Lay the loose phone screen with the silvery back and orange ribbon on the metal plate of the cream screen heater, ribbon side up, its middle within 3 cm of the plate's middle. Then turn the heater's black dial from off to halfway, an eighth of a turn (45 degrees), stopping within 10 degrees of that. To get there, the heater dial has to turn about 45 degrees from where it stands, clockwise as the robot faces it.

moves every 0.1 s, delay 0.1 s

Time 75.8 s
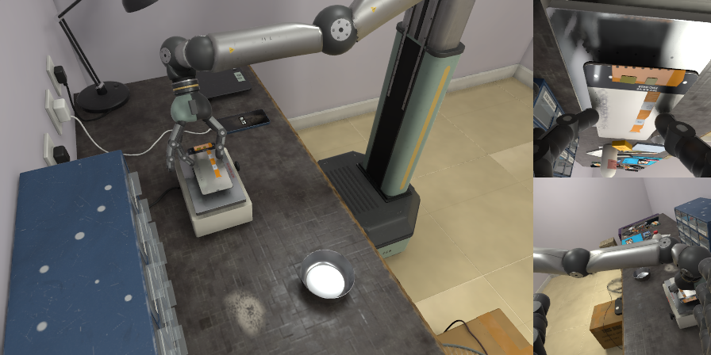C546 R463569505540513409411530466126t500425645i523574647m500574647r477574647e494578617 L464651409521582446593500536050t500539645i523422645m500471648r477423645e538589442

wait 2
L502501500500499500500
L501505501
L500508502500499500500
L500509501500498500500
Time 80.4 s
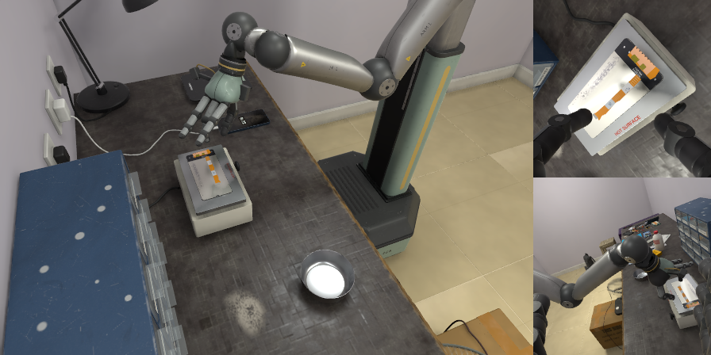C546 R463569505540513409411530465126t500425645i523574647m500574647r477574647e493578616 L473642421467589469537543582049t500536645i523401633m500469646r477398629e572624448

L520503507509491521500t500496500m500501501
L520505508509490520500t500496500i500497497m500504500r500501500
L523509508510489520500t500491498i500501501m500514497r500503503
L524513508512489519500t500498500i500499499m500501500r500499499
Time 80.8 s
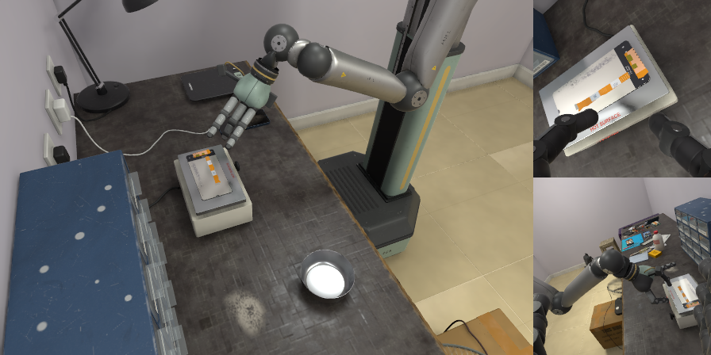C546 R463569505540513409411530466126t500425645i523574647m500574647r477574647e493578616 L481644424445579473511539592037t500531644i523398630m500476645r477401632e595632447

L524517509513488518500t500499500r500496496e560499479
L523521509513487518500t500501501r500496496e559492473
L521524508513487517500i500498498r500496496e552491482
L516527507512487517500i500497497e538495498
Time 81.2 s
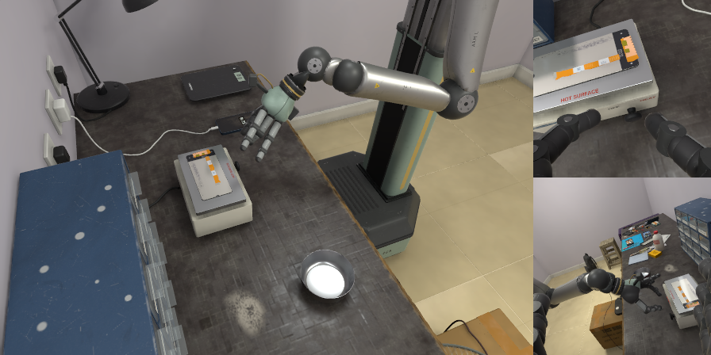C546 R463569505540513409411530466126t500425645i523574647m500574647r477574647e493578616 L490653429430567476485519597039t500530645i523400631m500473646r477400632e620630440

L511529507510485517500e527500511
L506528505506485515500
L504525504503487512500
L502518502501490509500
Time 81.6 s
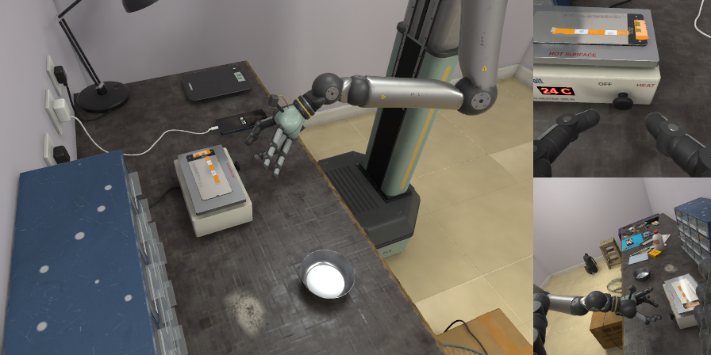C546 R463569505540513409411530466126t500425645i523574647m500574647r477574647e493578616 L493665431422554467463503593040t500530645i523400631m500472646r477400632e628631447

L502513502500493506500
hold
L501501500
hold
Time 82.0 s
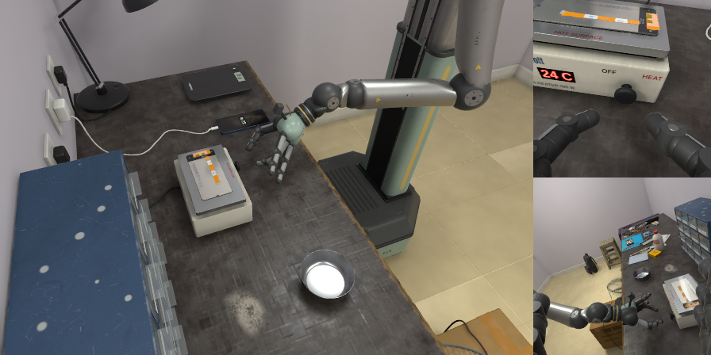C546 R463569505540513409411530466126t500425645i523574647m500574647r477574647e493578616 L493668431422550463457500590040t500530645i523400631m500472646r477400632e628632452

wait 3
L499500500
hold
hold
L501499500
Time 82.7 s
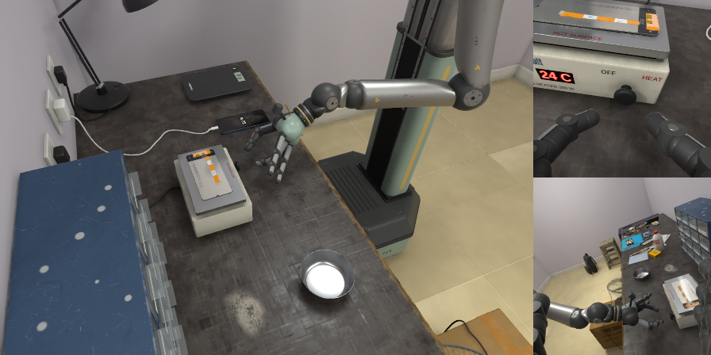C546 R463569505540513409411530466126t500425645i523574647m500574647r477574647e493578616 L493668431422550463457501590040t500530645i523400631m500472646r477400632e627632452

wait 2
L498502499
L494504498
L489507496501500500500
L486509494
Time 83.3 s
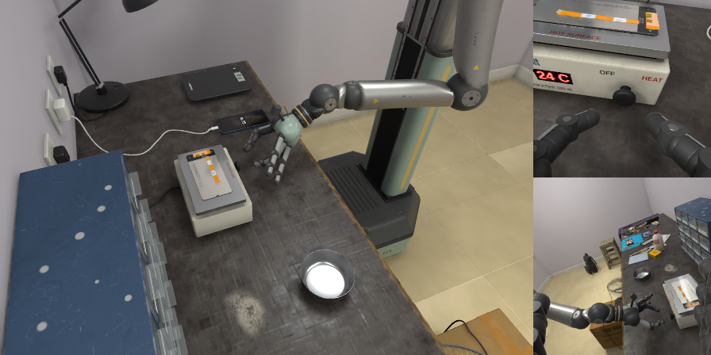C546 R463569505540513409411530466126t500425645i523574647m500574647r477574647e493578616 L491669431422550463457500590040t500530645i523400631m500472646r477400632e624633452

L486508494
L488506495
L492503496
L496501498
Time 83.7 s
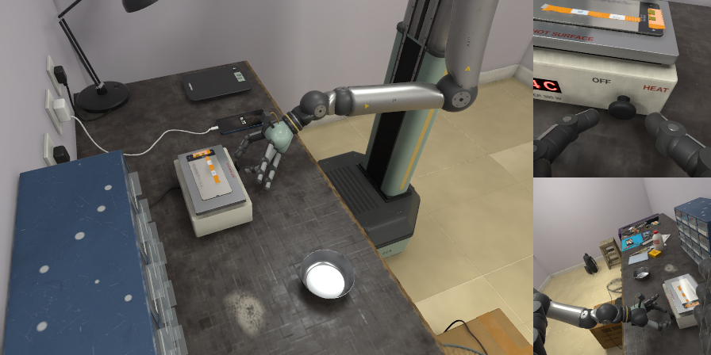C546 R463569505540513409411530466126t500425645i523574647m500574647r477574647e493578616 L485673428422550463457500590040t500530645i523400631m500472646r477400632e619634452

L498500499
hold
hold
hold
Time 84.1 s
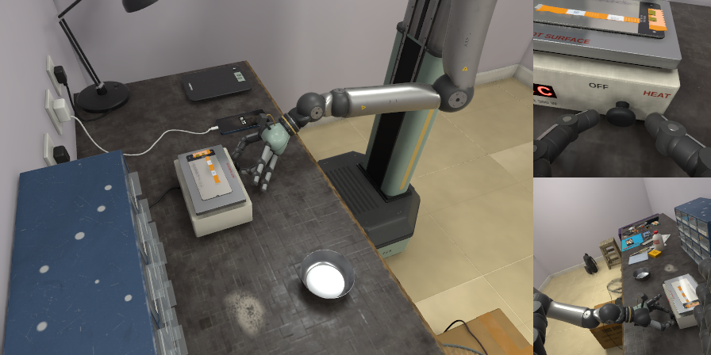C546 R463569505540513409411530466126t500425645i523574647m500574647r477574647e493578616 L484673428422550463457500590039t500530645i523400631m500472646r477400632e618634452

Lt500497500i500498498m500503500r500497497
Lt500493500m500506500
Lt500490500m500509500
Lt500488500m500511500
Lt500494500m500505500
Lt500497499i500498498m500506498r500498498
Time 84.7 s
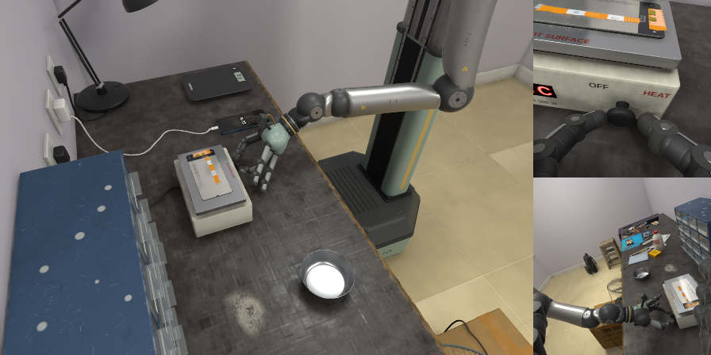C546 R463569505540513409411530466126t500425645i523574647m500574647r477574647e493578616 L484673428422550463457500590021t500520645i523400632m500481647r477401632e618634452

L501499500t500496498i500501500m500510496r500500499
Lt500497498i500501501m500507497r500501500e498500496
L501499500498500500500t500495499m500508498
L501499501495500498500t500495499i500499499
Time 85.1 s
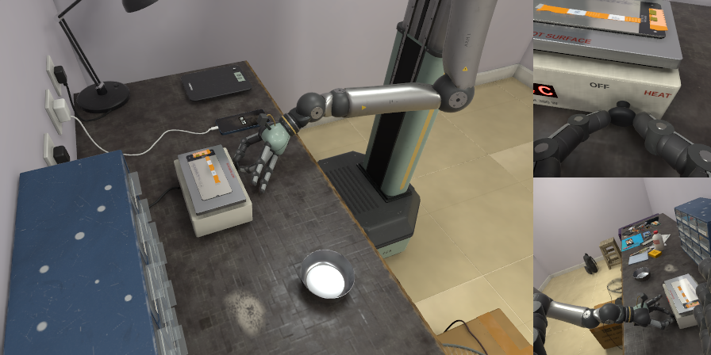C546 R463569505540513409411530466126t500425645i523574647m500574647r477574647e493578616 L484673428422550463457500590019t500519644i523403635m500482646r477405636e618634451

L501499501491500496500r500497497
L501499501487500495500
L500500501484500494500i500501501m500508497r500496497
L500500501483499494500i500503502
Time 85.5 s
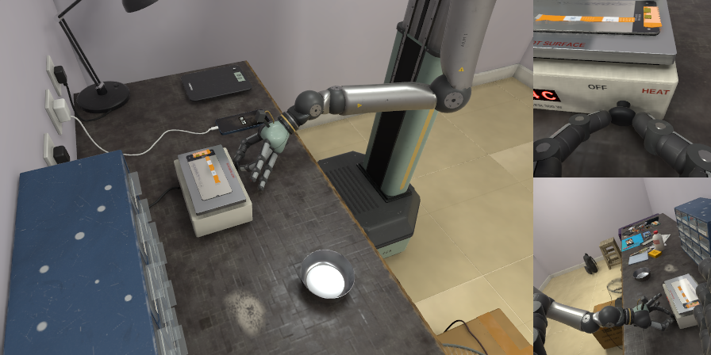C546 R463569505540513409411530466126t500425645i523574647m500574647r477574647e493578616 L484673428425548455458517589017t500518645i523403634m500483646r477407637e614634453

L500501501483499494500i500502501
L500501501483500493500
L500501501484500493500t500495498i500501501m500507498e483500504
L500501500484499494500
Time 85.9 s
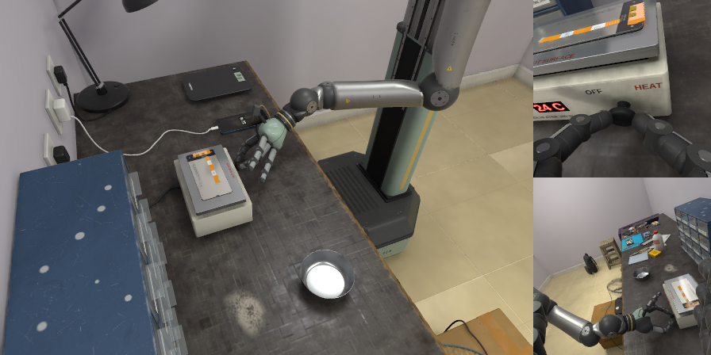C546 R463569505540513409411530466126t500425645i523574647m500574647r477574647e493578616 L484673429429542444461543581016t500518645i523405635m500484646r477403634e608635455

L501501500483499494500
L501500500483500493500
L501500500485500494500i500499499
L500500500489500496500
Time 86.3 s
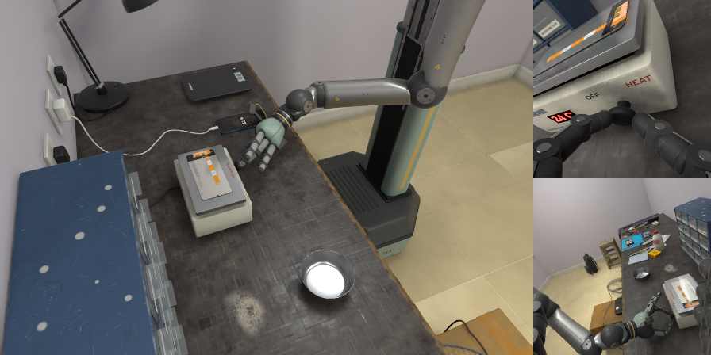C546 R463569505540513409411530466126t500425645i523574647m500574647r477574647e493578616 L484674429433534434466566568016t500518644i523406636m500484646r477403634e602635459

L501500499493500497500
Li500501500m500506499
hold
hold
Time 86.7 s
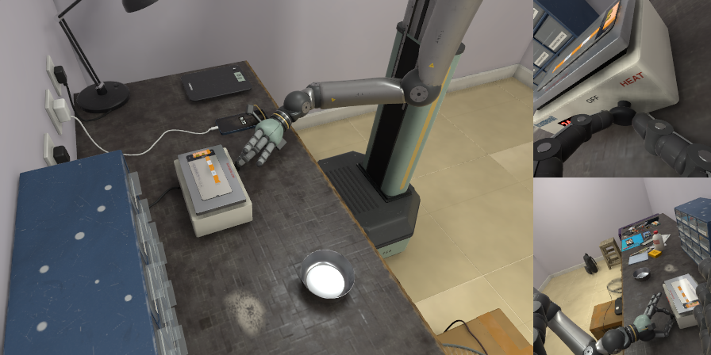C546 R463569505540513409411530466126t500425645i523574647m500574647r477574647e493578616 L484674429434530431469572562016t500518644i523407636m500485646r477403634e600635459

hold
Lt500497499m500503499
Lt500501500m500500499
Lm500499500
Lt500501500m500499500
Lt500501500m500499500
Lt500501500m500498500
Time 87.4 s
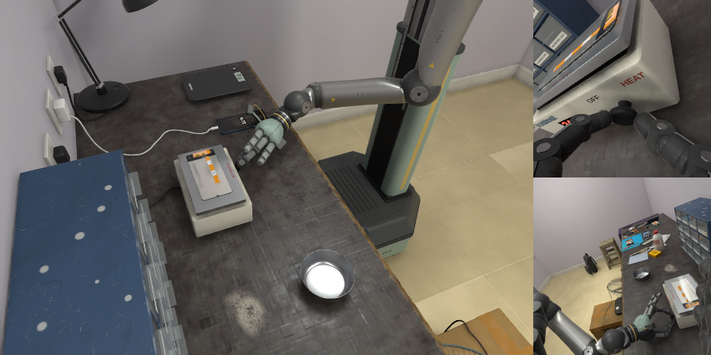C546 R463569505540513409411530466126t500425645i523574647m500574647r477574647e493578616 L484674429434530431469572562019t500520645i523407636m500483646r477403634e600635459

Lt500505500i500499500m500494500
Lt500510500i500495497m500491500r500497498
Lt500513500i500494495m500491500r500496497
Lt500507500i500494495r500496496
Lt500502500r500496497
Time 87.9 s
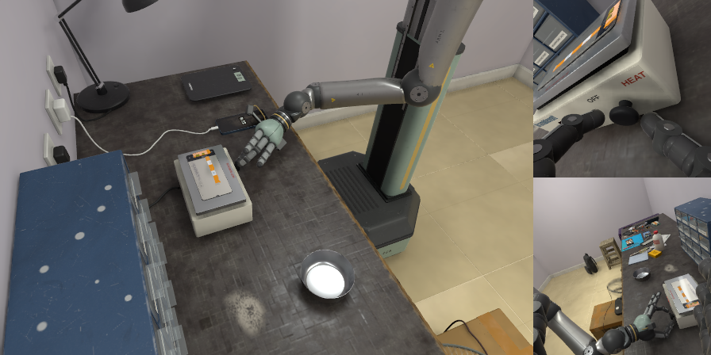C546 R463569505540513409411530466126t500425645i523574647m500574647r477574647e493578616 L484674428434530431469572562038t500530645i523402633m500474646r477401632e600635459

Li500497497
L502499501
L506499502
L511498503i500499499m500499500
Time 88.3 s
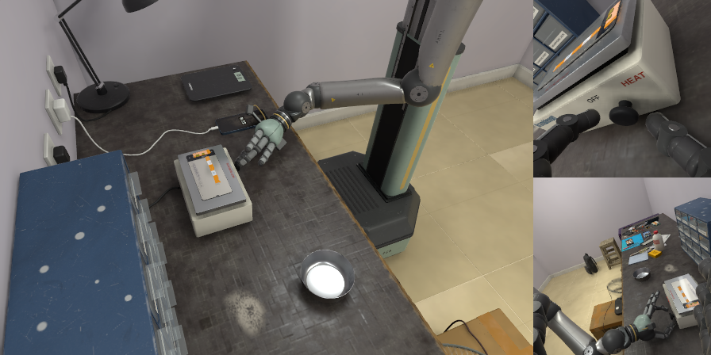C546 R463569505540513409411530466126t500425645i523574647m500574647r477574647e493578616 L484674429434530431469572562040t500530645i523399630m500473646r477398630e601635459

L517496505i500499500e511501498
L523490508t500503500m500496500e516501497
L526483509e520500497
L527477509t500504500m500496500
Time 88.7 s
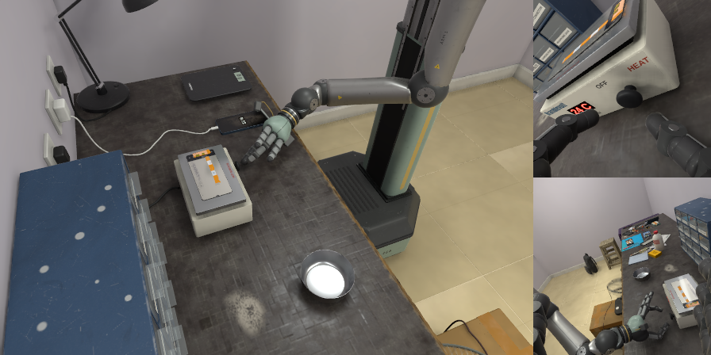C546 R463569505540513409411530466126t500425645i523574647m500574647r477574647e493578616 L492671432434531431469572562043t500531645i523397629m500470646r477398630e609635458

L527473509t500506500m500494500e524500507
L523476508t500503500m500497500e523501516
L517482504499499501500t500506500m500495500e518501519
L510489502e511500515
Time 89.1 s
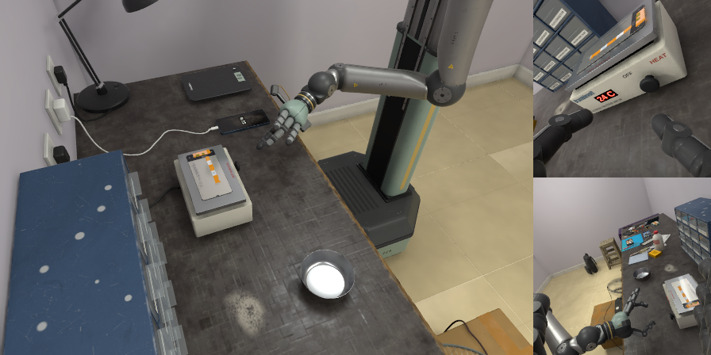C546 R463569505540513409411530466126t500425645i523574647m500574647r477574647e493578616 L502661436434531432469572562052t500536645i523397629m500466646r477398630e619635463

hold
hold
hold
hold
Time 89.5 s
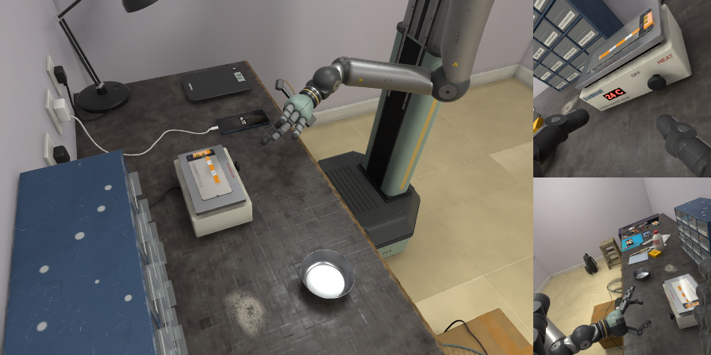C546 R463569505540513409411530466126t500425645i523574647m500574647r477574647e493578616 L503659436434530431468572562059t500539645i523397629m500463646r477398630e620635465

L502499500
hold
hold
hold
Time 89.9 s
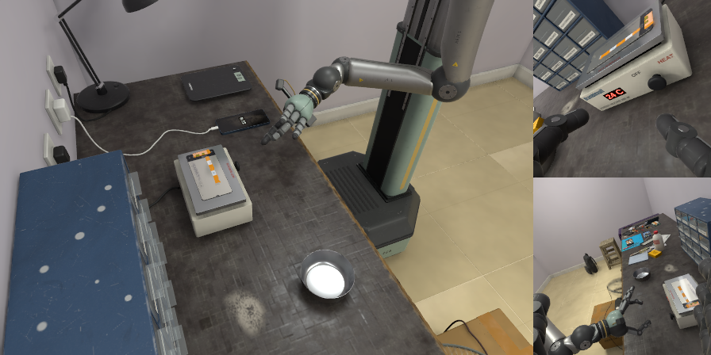C546 R463569505540513409411530466126t500425645i523574647m500574647r477574647e493578616 L503659436434530431468572561059t500540645i523397629m500463646r477398630e621635465

hold
hold
hold
hold
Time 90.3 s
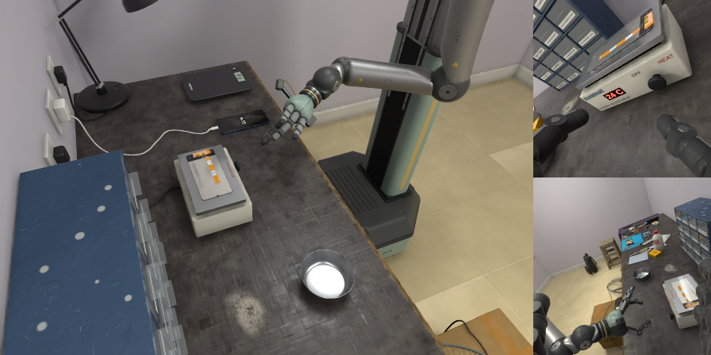C546 R463569505540513409411530466126t500425645i523574647m500574647r477574647e493578616 L503659436434530431468572561059t500540645i523397629m500463646r477398630e621635465

hold
hold
hold
hold
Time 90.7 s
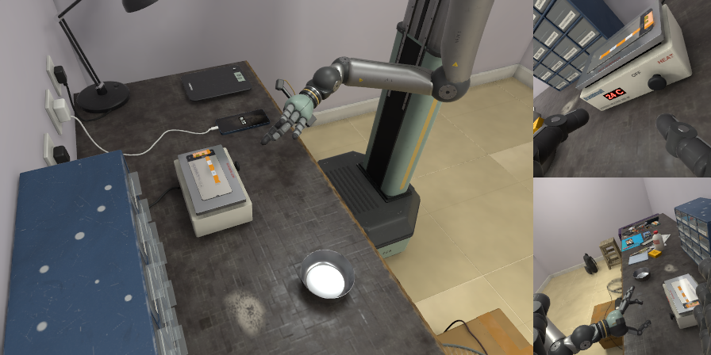C546 R463569505540513409411530466126t500425645i523574647m500574647r477574647e493578616 L503659436434530431468572561059t500540645i523397629m500463646r477398630e621635465

done
